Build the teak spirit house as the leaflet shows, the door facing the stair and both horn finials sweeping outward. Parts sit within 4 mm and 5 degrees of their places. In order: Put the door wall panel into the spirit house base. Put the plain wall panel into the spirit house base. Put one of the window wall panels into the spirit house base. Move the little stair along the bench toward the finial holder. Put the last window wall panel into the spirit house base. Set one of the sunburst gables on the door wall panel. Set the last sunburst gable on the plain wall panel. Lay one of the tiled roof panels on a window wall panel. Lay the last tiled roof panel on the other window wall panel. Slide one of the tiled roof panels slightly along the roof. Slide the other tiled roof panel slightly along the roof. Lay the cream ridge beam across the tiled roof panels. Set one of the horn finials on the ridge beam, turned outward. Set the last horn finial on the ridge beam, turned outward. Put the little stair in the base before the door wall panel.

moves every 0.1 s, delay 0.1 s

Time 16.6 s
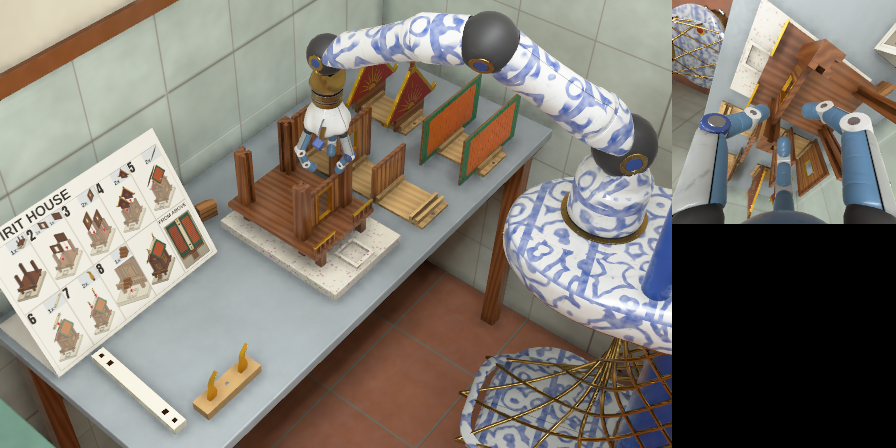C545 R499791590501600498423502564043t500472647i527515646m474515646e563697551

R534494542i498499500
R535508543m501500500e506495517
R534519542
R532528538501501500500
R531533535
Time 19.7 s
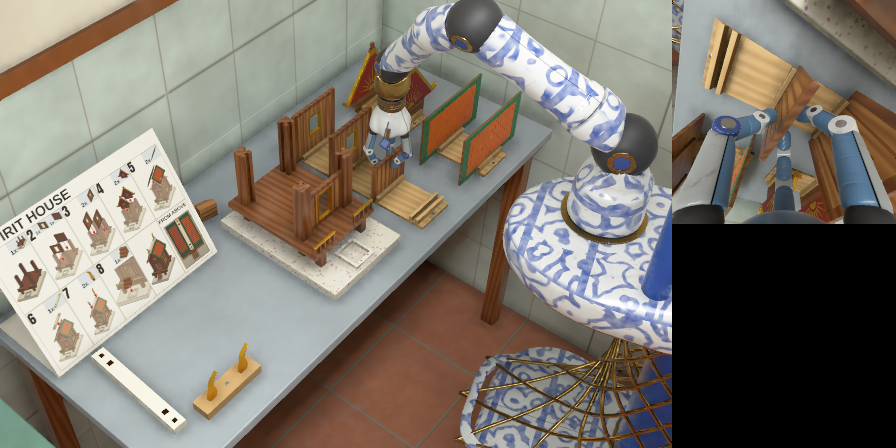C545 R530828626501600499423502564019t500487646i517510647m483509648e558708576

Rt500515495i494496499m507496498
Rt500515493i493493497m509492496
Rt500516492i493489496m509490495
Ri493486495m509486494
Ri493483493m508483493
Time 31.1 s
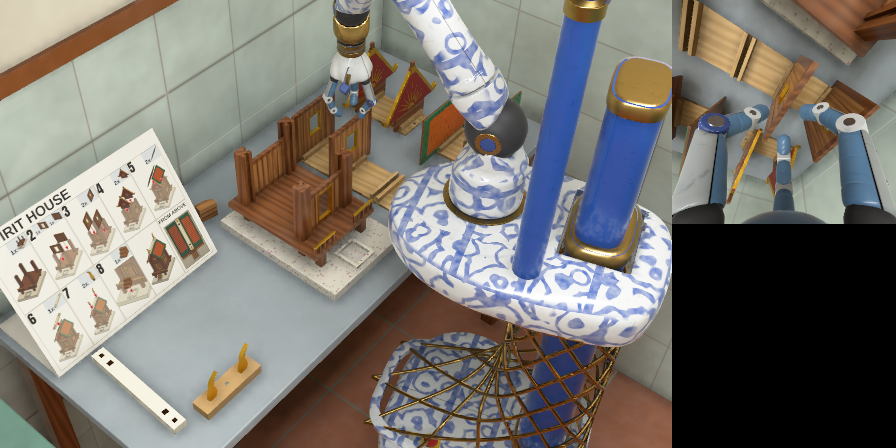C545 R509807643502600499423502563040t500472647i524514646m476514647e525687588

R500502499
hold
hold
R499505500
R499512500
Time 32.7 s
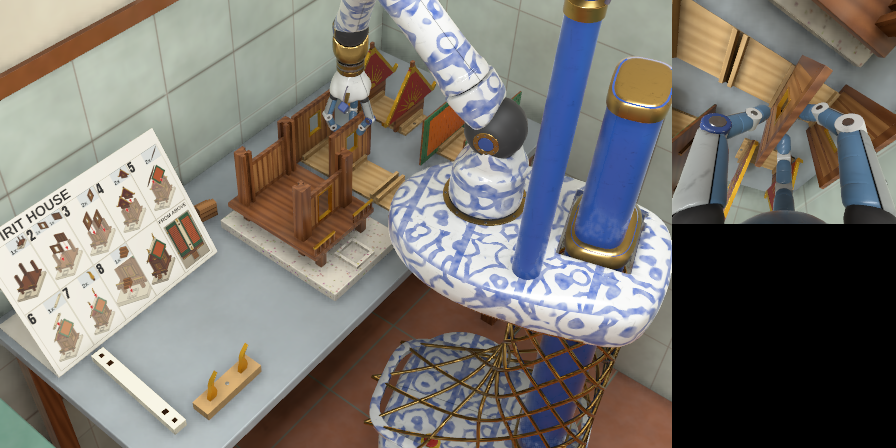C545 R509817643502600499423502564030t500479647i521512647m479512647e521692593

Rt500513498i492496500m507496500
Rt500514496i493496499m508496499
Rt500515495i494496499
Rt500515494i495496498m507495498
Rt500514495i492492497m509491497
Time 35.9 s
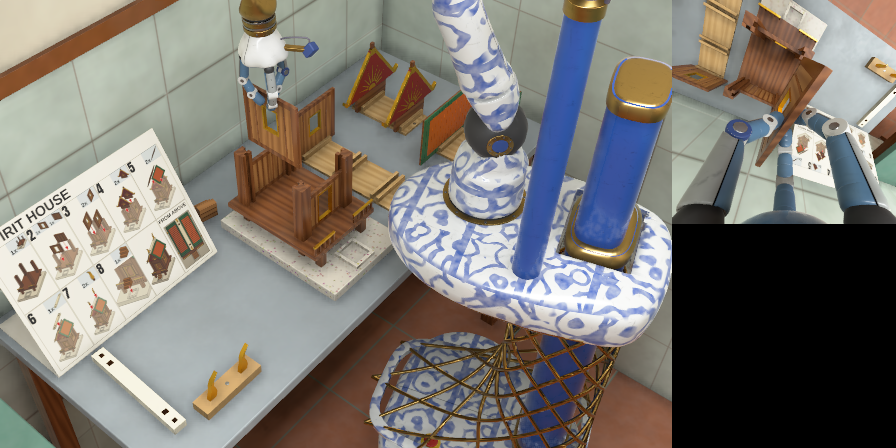C545 R468758586507600499435503424012t500491647i514509648m487510648e539675564

hold
R501502501
hold
hold
R500499500
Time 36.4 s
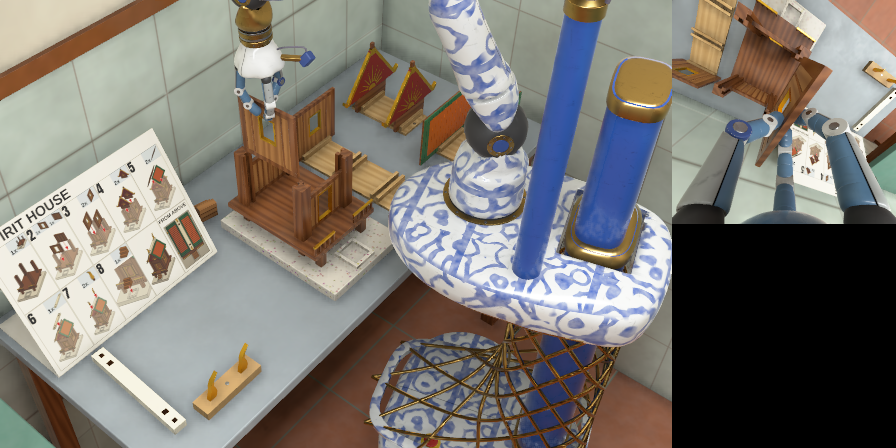C545 R468761585506600498435503424012t500491647i514509648m487510648e538675564

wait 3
R499504501501499500500
R499509501501498499500
R499510501
R500507501
R499505501
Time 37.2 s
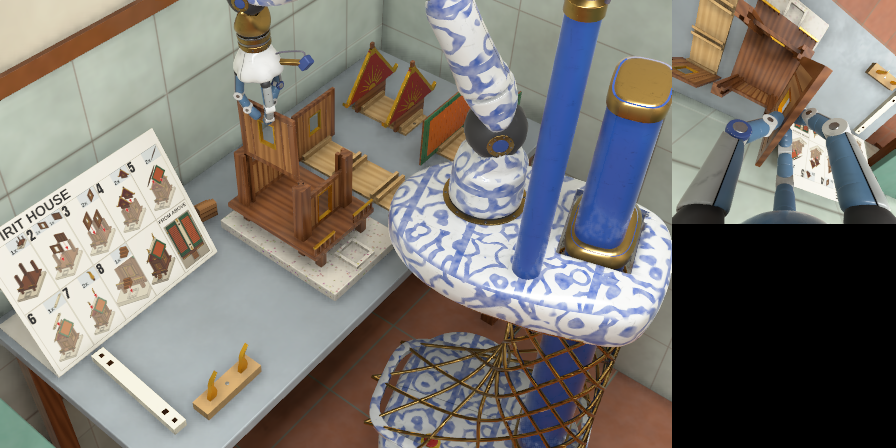C545 R467764586507600499436504423012t500491647i514509648m487510648e537676564

R498505501
R499506501501500501500
R502506499
R504507497502500502500
R504508496502500503500
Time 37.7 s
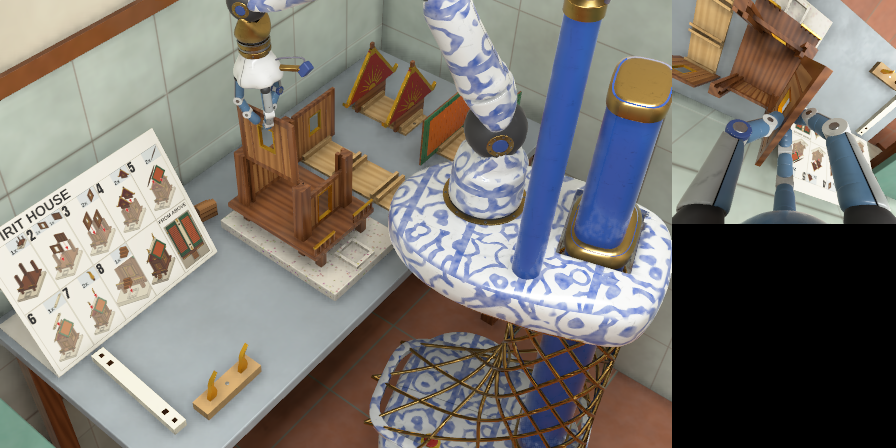C545 R467767586506600500436504423012t500491647i514509648m487510648e537676564

R503505497502500503500
R502501499
hold
hold
R500506501
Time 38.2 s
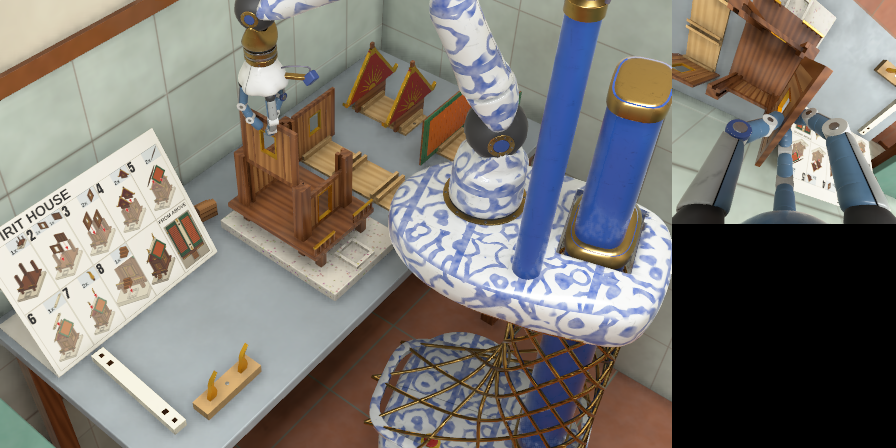C545 R468769585503600502436504423012t500491647i514509648m486509648e539675563

R500515501
R500529500
R500540500
R501546500
R501545500
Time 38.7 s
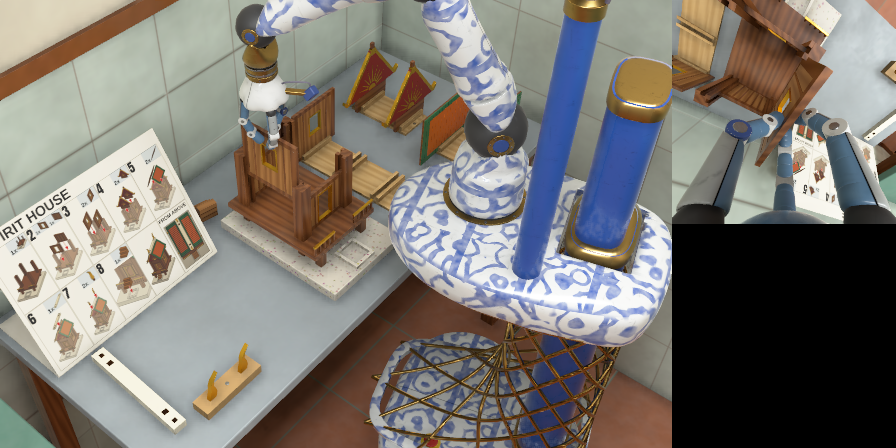C545 R468783585503600502436504423012t500491647i514510648m487509648e531679564

R501539500501500501500
R501531501
R501521501
R501512501
R501505501
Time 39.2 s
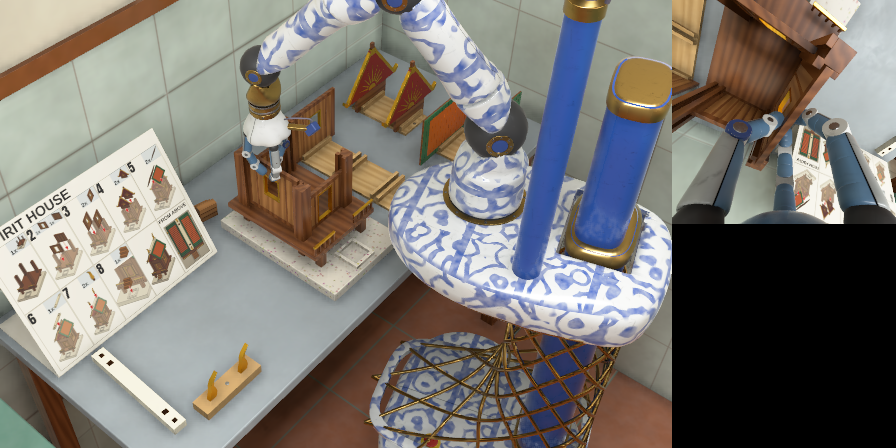C545 R468800585503600503436504423012t500491647i514510648m487509648e524683564

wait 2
Rt500512494i492492496m508492496
Rt500504498i498496499m502496499
Rt500499500i501500500m499500500
Rt500498500m498500500
Rt500498500i502500500
Rt500498500i503500500m497500500
Rt500493500i506501499m495501499
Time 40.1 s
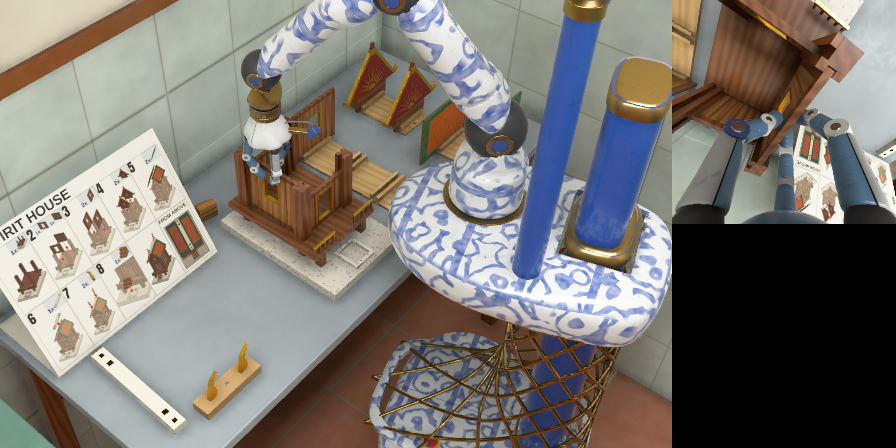C545 R469801585503600503436504423016t500489647i514512649m486512649e524683564

Rt500488499i510502498m490502498
Rt500484499i515505497m485505497
Rt500482499i520507497m480507497
Rt500482500i518508499m483508499
Rt500485500i511506500
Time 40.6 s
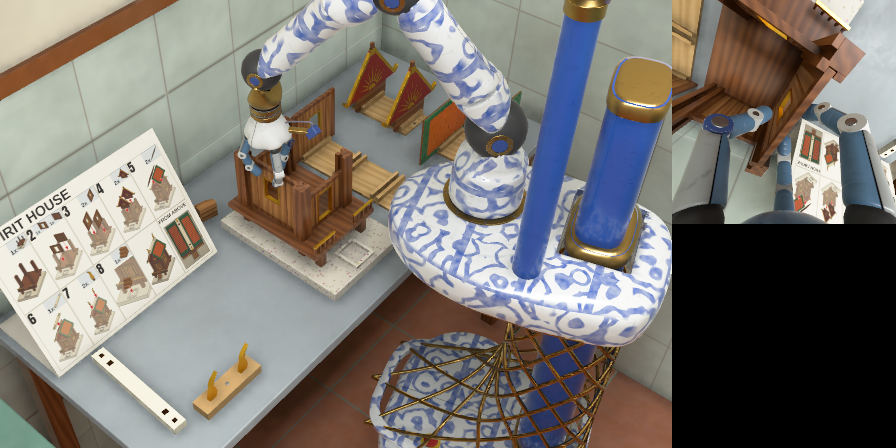C545 R469801585503600503436504423045t500473647i528516646m472516646e524683564

Ri503503501m497503501
Ri499500501
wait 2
Ri499500500
hold
R500499500
R500492500
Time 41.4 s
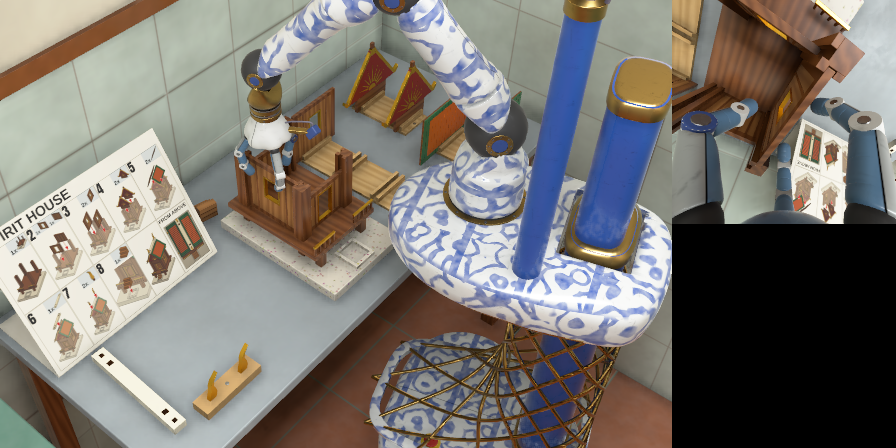C545 R469800585503600503436504423069t500458647i537521646m463521646e524683564

R500484501
R503475505500499500500
R505468512500495500500
R507464524499486501500
R507464534498478501500
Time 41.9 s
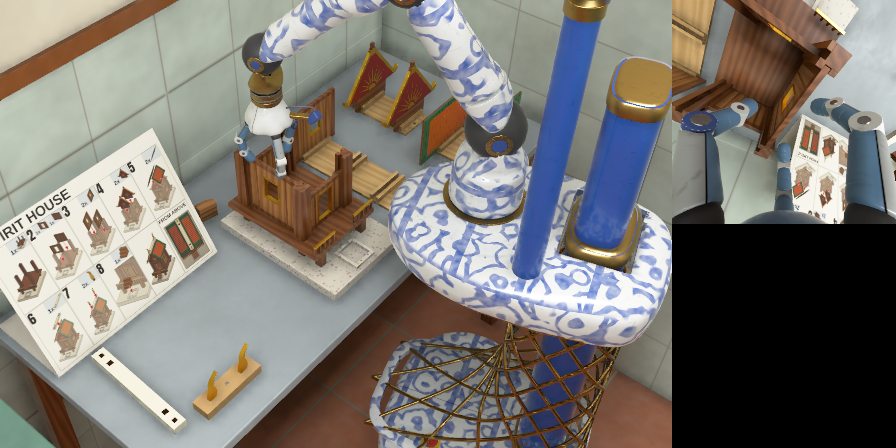C545 R470789589502600503441504420069t500458647i537521646m463521646e532678566

R503470542499475500500e509497513
R495480543499475500500
R484497540499475500500
R476512535499475500500
R469526526499474501500
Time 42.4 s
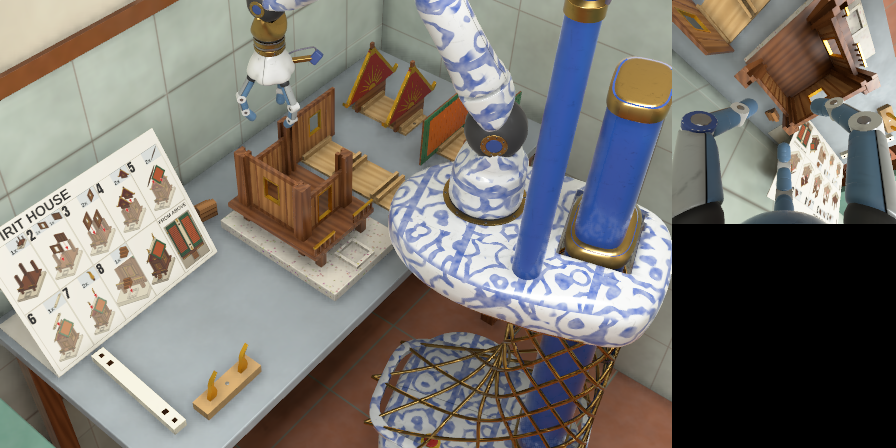C545 R468779607501600500476500403069t500458647i537521646m463521646e532679573

R465535516498474501500
R464541508498473501500
R464544504499473501500
R465545500499472501500
R466545497499473500500
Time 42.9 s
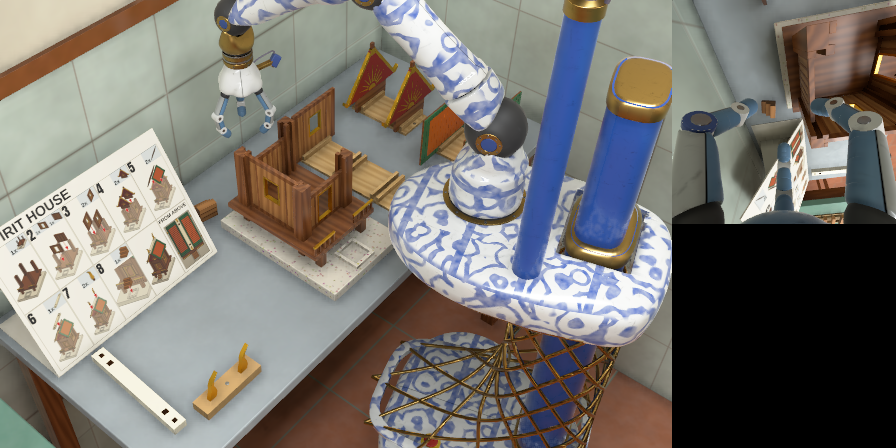C545 R449798616502600497529496404069t500458647i537521646m463521646e511699587

R466545494499475500500
R467545493499478501500
R468544492499486501500
R470543492
R475538492
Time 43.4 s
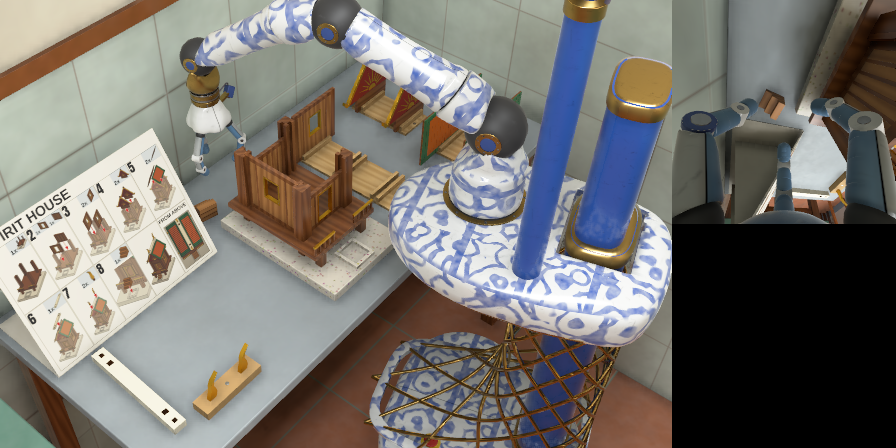C545 R433821613505600495561493421069t500458647i537521646m463521646e497725591

R481531492
R489522495
R495514497
R499507499
hold
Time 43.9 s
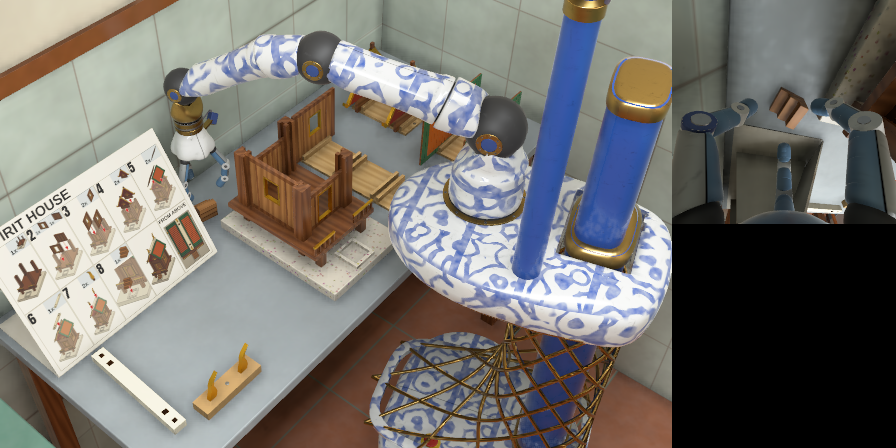C545 R426833611504600495560493421069t500458647i537521646m463521646e493736590

hold
hold
hold
R498506499501499500500
R497514499
R497522498
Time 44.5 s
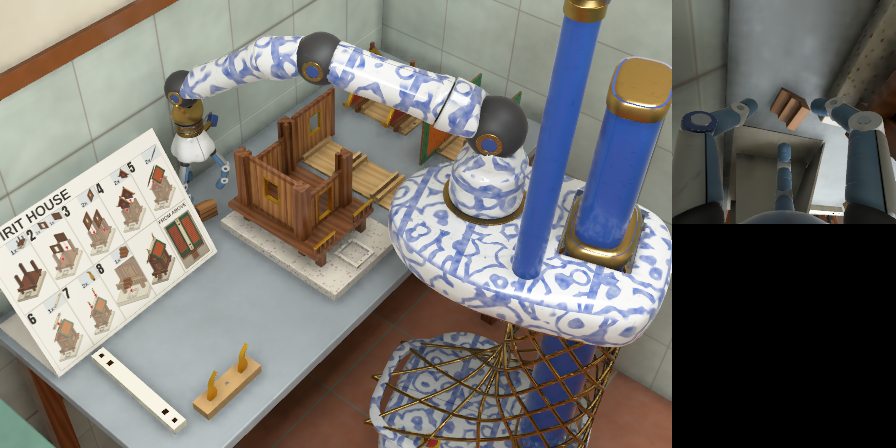C545 R425835611504600496561494421069t500458647i537521646m463521646e493739590

R497525498501500500500
R499521499
R500514500
R500506500
hold
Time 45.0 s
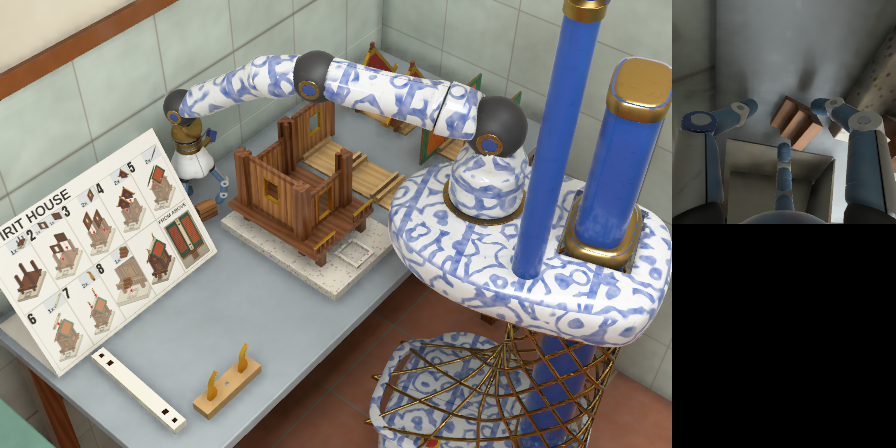C545 R425845610504600497561495421069t500458647i537521646m463521646e491747590

hold
hold
Ri491495500m509495500
Rm509495501
Ri491495500m509495500
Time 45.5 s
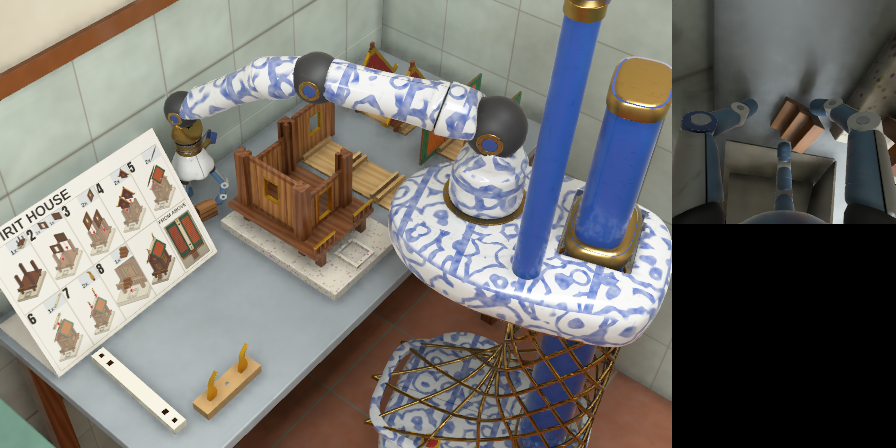C545 R424845610504600497561495421060t500458647i531518647m468518647e491746590

Ri493496500m507496500
Ri494497500m506497500
Ri491495500m509495499
Ri490495499m511495498
Ri488496498m513495497
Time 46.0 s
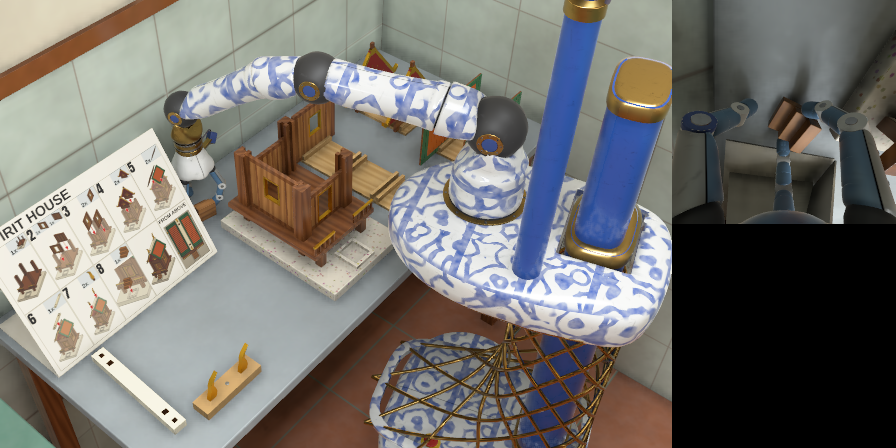C545 R425845610504600497561495421053t500458647i528514648m472514648e491746590

Ri486496496m515496495
Ri485499495m516499495
Ri484500495m517501495
hold
R500499501
R500491501500501500500
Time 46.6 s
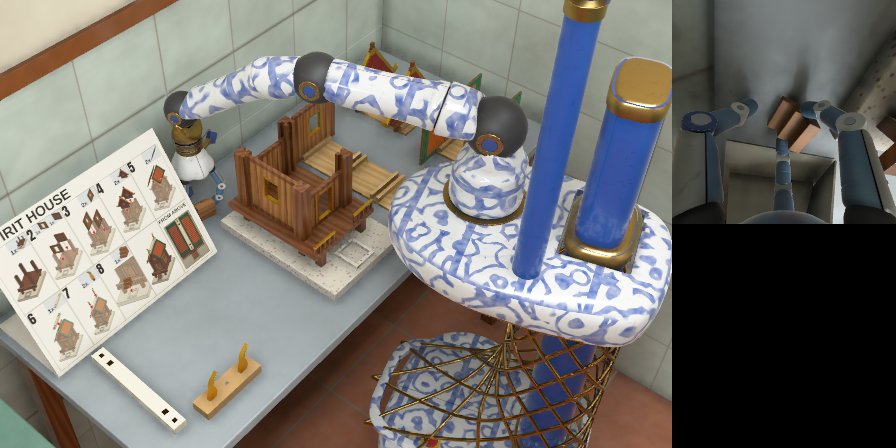C545 R424845610504600497561495421053t500458647i528514648m473514648e491746590

R500481501500504500500e501484495
R502465502500513500500
R504451503499522500500
R509443506499528500500
R513442508499529500500
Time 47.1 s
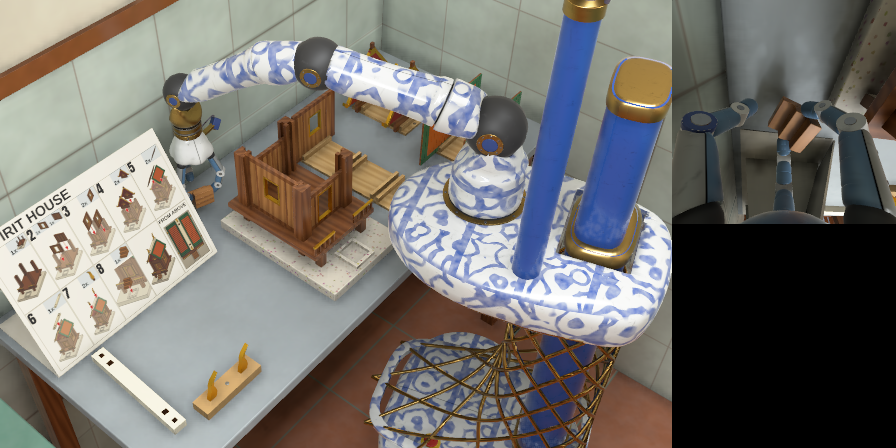C545 R425829611502600496542495409053t500458647i528515648m473515648e494730588

R516443508499530499500
R520444507499530499500
R524445504499530499500
R527446500499530499500
R531450493499530499500
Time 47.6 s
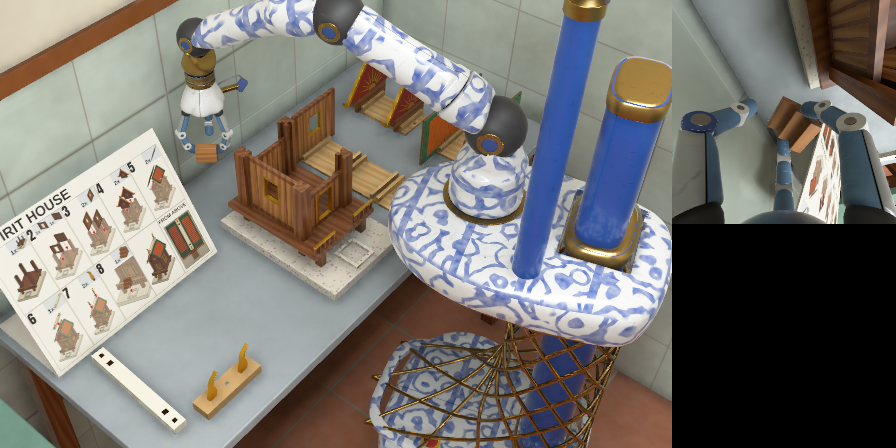C545 R434803614499600494495494400053t500458647i528515648m473515648e503710586

R534455484499529499500e531456475
R536462474500529499500
R535470465499530499500
R533481457499530499500
R530490451499530499500
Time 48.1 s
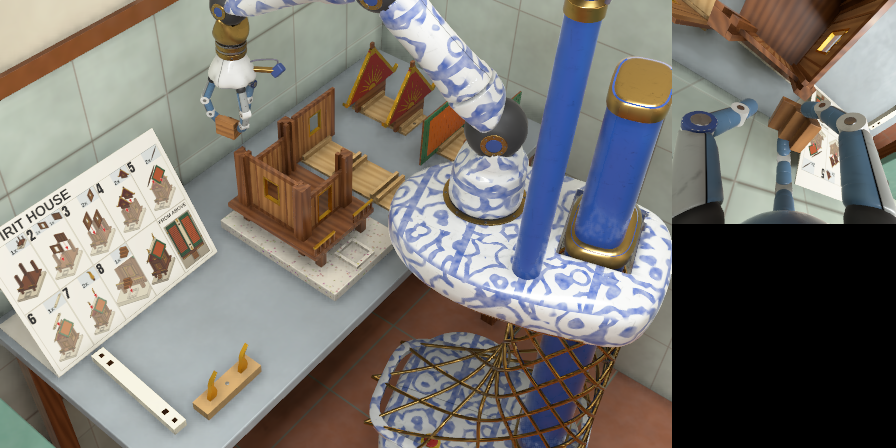C545 R453781602495600495440493420053t500458647i528515648m473515648e524684571

R527499447499529498500
R525506446499529498500
R521513446499529499500
R519519447499530499500
R516525448499530499500
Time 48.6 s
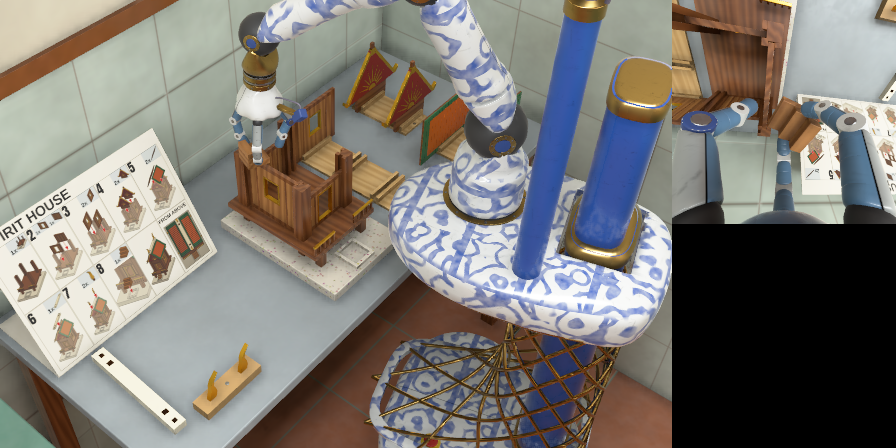C545 R466783576494600498408493461053t500458647i528515648m473515648e536677559

R514529450499530500500
R512534454499530500500
R511538457499529500500
R509543461499529500500
R507545465499529500500
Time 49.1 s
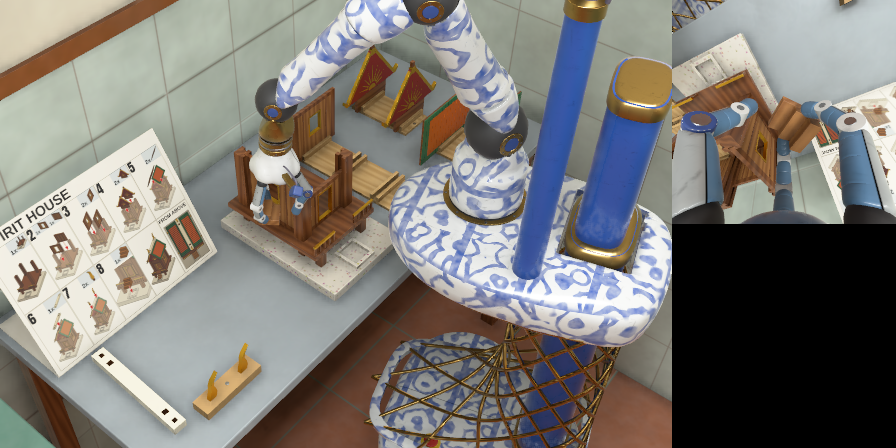C545 R472801551494600501401494514053t500458647i528515648m473515648e532681545

R506549470499530500500e477526464
R505552475500529501500e475530465
R503554481500525501500e472533473
R502554487499519501500e470535482
R501548493499511500500e472532492
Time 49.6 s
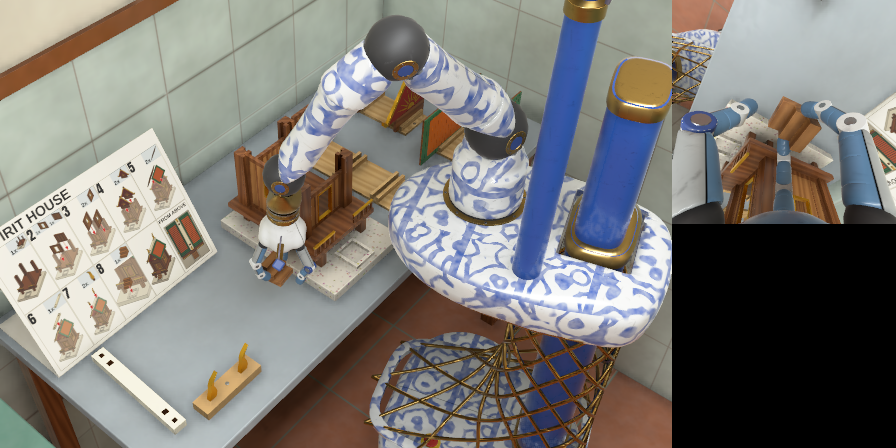C545 R475827538495600504420493559053t500458647i528515648m473515648e518697529

R500539496
R500526499
R500516500
R500507500
hold
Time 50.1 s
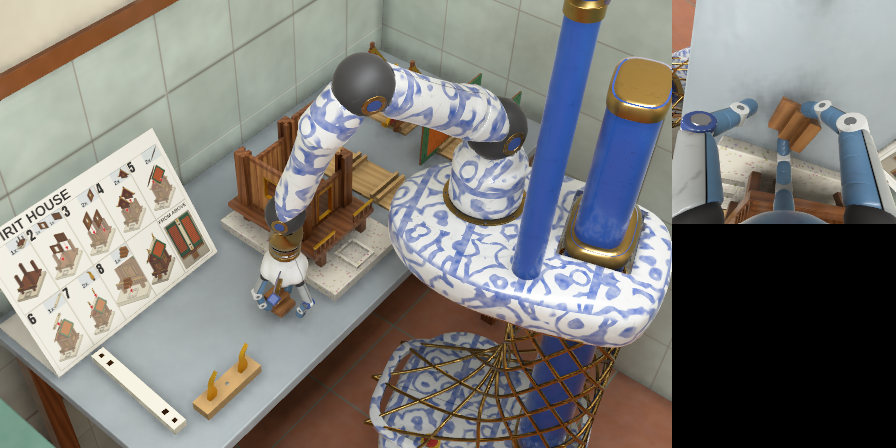C545 R475843536495600504423494564053t500458647i528515648m473515648e510705529

hold
hold
R500501500
R500503500
R500504500
R500504500
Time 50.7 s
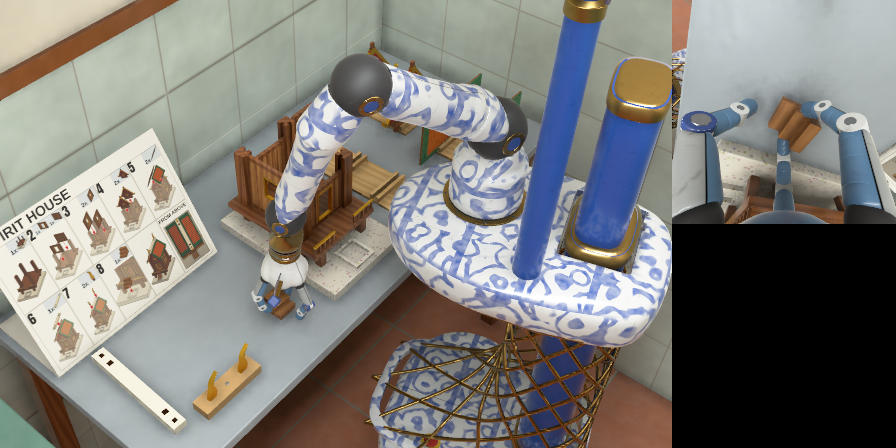C545 R475844536495600504423494564053t500458647i528515648m473515648e509707529

R500504500
R500504501
R500499500
R500499500
hold
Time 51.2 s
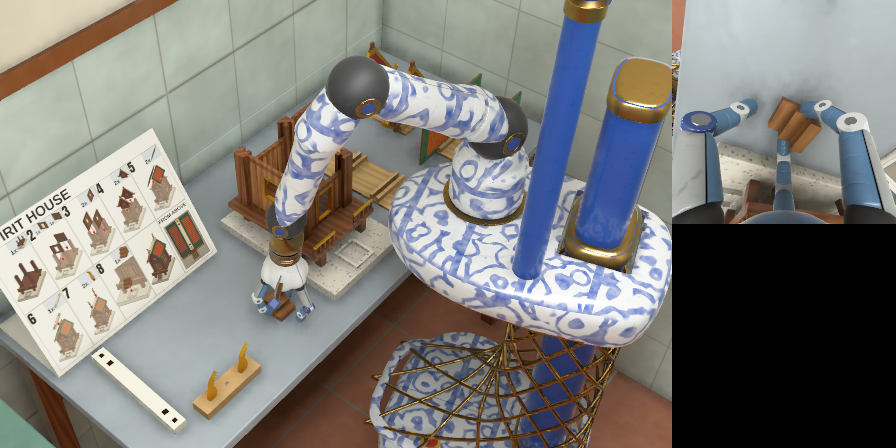C545 R475845536495600504423494564053t500458647i528515648m473515647e509707530

hold
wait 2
Ri487496496m514499496
Ri494499499m506500499
Ri500501500m499500500
Rt500499500i501502500m499501500
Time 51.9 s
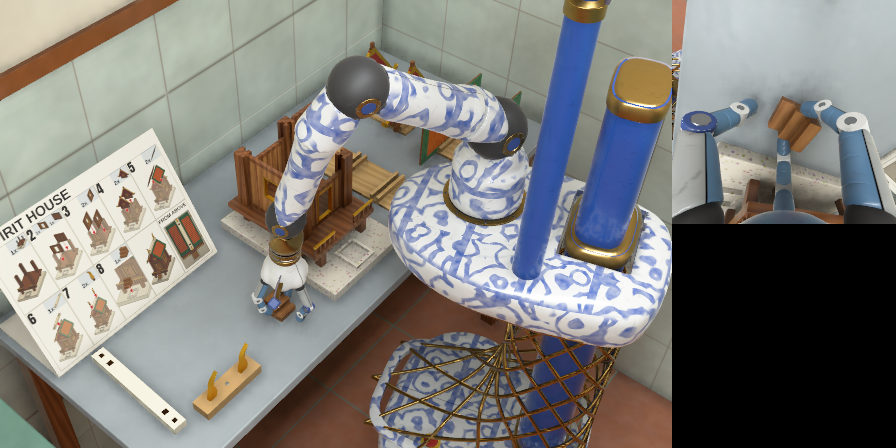C545 R475845536495600504423494564054t500458647i529514648m473515648e509707530

Rt500497500i501502500m499501500
R500499501t500496500i502502500m499501500
R500492500t500495500i504503500m496503500
R500481500i508506499m491506499
R498465502t500499500i506505499m492505499
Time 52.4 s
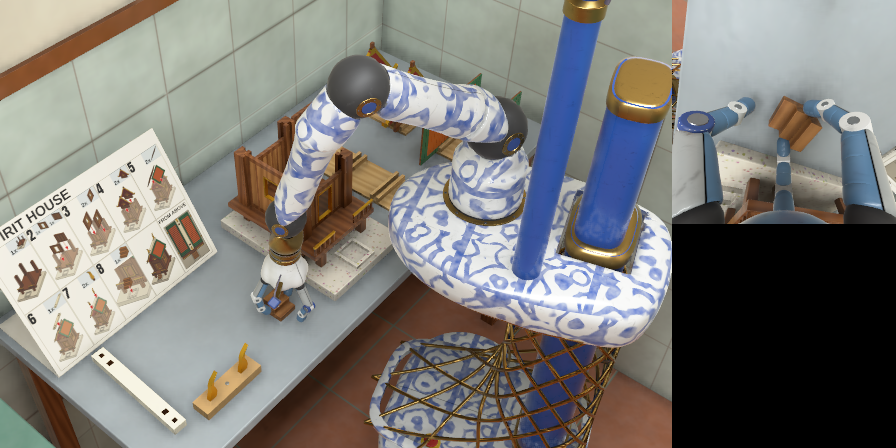C545 R475843536495600504423494564062t500454647i532517648m470517648e511704529

R496452505t500502500m495503499
R492446511t500504500i501501499
R489446517t500505500
R487448523
R487450529
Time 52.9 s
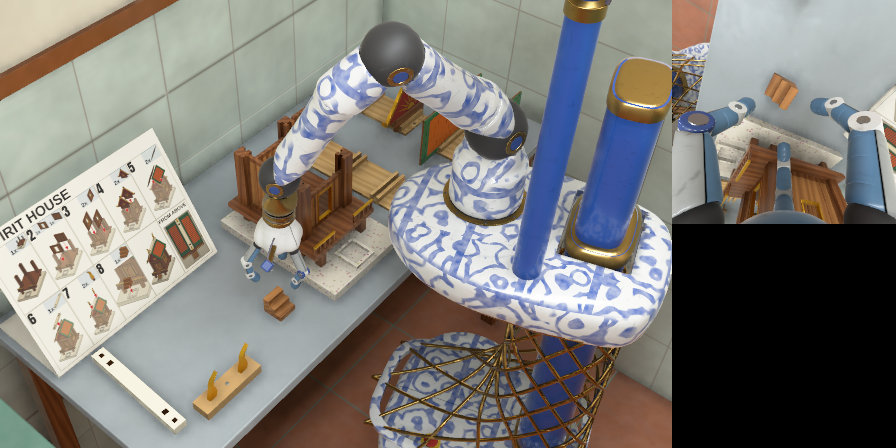C545 R471818542494600503423494564069t500457647i537521646m463521647e524689534

R488453534
R488456539
R491461544
R493465548
R496471551
